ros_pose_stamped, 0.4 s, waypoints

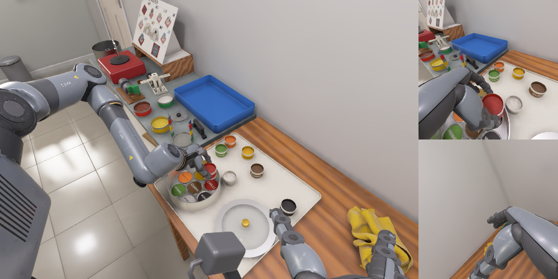R 562 -125 1261, 49 76 -43, 84 -55 -1, 96, tips 17 -13 122, 29 106 123, 6 107 125, -18 107 121. L 488 284 916, 48 -13 -87, -13 -99 8, 30, tips 16 -12 123, 26 -70 125, 6 -45 64, -14 -42 57. Base. Camera 411 -214 1543, 13 70 -70, 97 -23 -5
right_pose: {position: {x: 0.5624, y: -0.1251, z: 1.2607}, orientation: {x: -0.746, y: -0.400, z: -0.465, w: 0.259}}
right_gripper: {position: 0.0960}
right_thumb: {thumb_x: 0.0168, thumb_y: -0.0127, thumb_z: 0.1219}
right_index: {index_x: 0.0291, index_y: 0.1060, index_z: 0.1235}
right_middle: {middle_x: 0.0056, middle_y: 0.1070, middle_z: 0.1246}
right_ring: {ring_x: -0.0180, ring_y: 0.1068, ring_z: 0.1211}
left_pose: {position: {x: 0.4883, y: 0.2835, z: 0.9159}, orientation: {x: 0.964, y: -0.054, z: 0.253, w: 0.055}}
left_gripper: {position: 0.0295}
left_thumb: {thumb_x: 0.0163, thumb_y: -0.0115, thumb_z: 0.1234}
left_index: {index_x: 0.0256, index_y: -0.0703, index_z: 0.1247}
left_middle: {middle_x: 0.0056, middle_y: -0.0448, middle_z: 0.0639}
left_ring: {ring_x: -0.0135, ring_y: -0.0424, ring_z: 0.0569}
base: {forward: 0.0000, left: 0.0000, turn_left: 0.000}

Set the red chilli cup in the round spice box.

right_pose: {position: {x: 0.5627, y: -0.1251, z: 1.2606}, orientation: {x: -0.746, y: -0.400, z: -0.465, w: 0.259}}
left_pose: {position: {x: 0.4911, y: 0.2896, z: 0.8844}, orientation: {x: 0.964, y: -0.055, z: 0.253, w: 0.055}}
left_gripper: {position: 0.0143}
left_thumb: {thumb_x: 0.0181, thumb_y: -0.0257, thumb_z: 0.1220}
left_index: {index_x: 0.0246, index_y: -0.0568, index_z: 0.1214}
left_middle: {middle_x: 0.0056, middle_y: -0.0448, middle_z: 0.0638}
left_ring: {ring_x: -0.0134, ring_y: -0.0425, ring_z: 0.0568}
base: {forward: -0.0002, left: 0.0000, turn_left: 0.000}
